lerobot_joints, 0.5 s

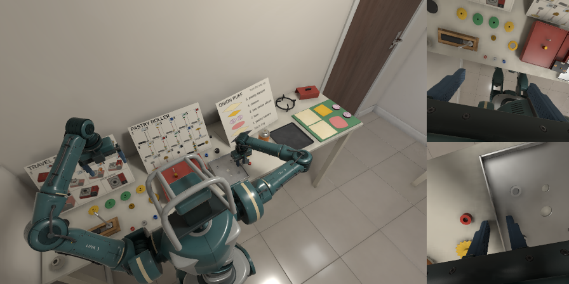R joints 121 87 -127 120 -92 84 35, 347 -395 20, 0 0 -100, 4 100 0, 30. L joints 163 32 -127 83 145 -110 40, 358 212 420, 0 0 -100, 0 -100 0, 110. Torso joints 360. Base. Camera -263 52 1101, 59 -27 -76, -47 -88 -5
{"right_j1.pos": 120.8, "right_j2.pos": 86.8, "right_j3.pos": -127.1, "right_j4.pos": 119.6, "right_j5.pos": -91.9, "right_j6.pos": 83.7, "right_j7.pos": 34.6, "right_grip.pos": 27, "left_j1.pos": 163.2, "left_j2.pos": 32.4, "left_j3.pos": -126.6, "left_j4.pos": 82.7, "left_j5.pos": 145.3, "left_j6.pos": -109.9, "left_j7.pos": 40.2, "left_grip.pos": 100, "t1.pos": 359.9, "forward.pos": 0.0, "left.pos": 0.0, "turn_left.pos": 0.0}

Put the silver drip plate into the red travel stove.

{"right_j1.pos": 120.7, "right_j2.pos": 86.7, "right_j3.pos": -127.1, "right_j4.pos": 119.6, "right_j5.pos": -91.8, "right_j6.pos": 83.7, "right_j7.pos": 34.8, "right_grip.pos": 0, "left_j1.pos": 163.2, "left_j2.pos": 32.4, "left_j3.pos": -126.6, "left_j4.pos": 82.7, "left_j5.pos": 145.3, "left_j6.pos": -109.9, "left_j7.pos": 40.2, "left_grip.pos": 100, "t1.pos": 359.9, "forward.pos": -0.1, "left.pos": 0.0, "turn_left.pos": 0.0}
